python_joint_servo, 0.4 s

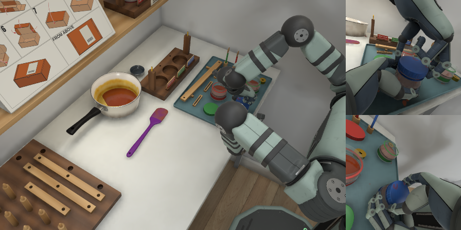R joints 131 -8 32 97 66 -59 110, 409 -162 68, -2 1 -100, -64 -77 1, 58, tips 14 4 104, 20 74 105, 5 74 106, -8 36 47. L joints 106 -10 26 114 -44 58 2, 409 -159 27, 0 -92 -40, -100 0 -1, 60, tips 13 -4 105, 20 -76 105, 5 -77 105, -9 -36 47. Torso joints 697. Base. Camera 222 718 971, 32 -57 -76, -85 -52 3
right.servo_j([2.287, -0.136, 0.560, 1.688, 1.152, -1.029, 1.928])
right.gripper.move(0.058)
right.move_thumb(0.014, 0.004, 0.104)
right.move_index(0.020, 0.074, 0.105)
right.move_middle(0.005, 0.074, 0.106)
right.move_ring(-0.008, 0.036, 0.047)
left.servo_j([1.847, -0.177, 0.446, 1.982, -0.769, 1.006, 0.032])
left.gripper.move(0.060)
left.move_thumb(0.013, -0.004, 0.105)
left.move_index(0.020, -0.076, 0.105)
left.move_middle(0.005, -0.077, 0.105)
left.move_ring(-0.009, -0.036, 0.047)
torso.move(0.697)
base.move(0.000, 0.000, 0.000)

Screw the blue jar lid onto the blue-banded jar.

right.servo_j([2.339, -0.163, 0.574, 1.780, 1.105, -0.921, 1.822])
right.gripper.move(0.061)
right.move_thumb(0.013, 0.002, 0.104)
right.move_index(0.020, 0.076, 0.106)
right.move_middle(0.005, 0.076, 0.106)
left.servo_j([1.848, -0.175, 0.449, 1.983, -0.764, 1.006, 0.036])
left.gripper.move(0.045)
left.move_thumb(0.017, -0.047, 0.093)
left.move_index(0.017, -0.054, 0.103)
left.move_middle(0.005, -0.056, 0.101)
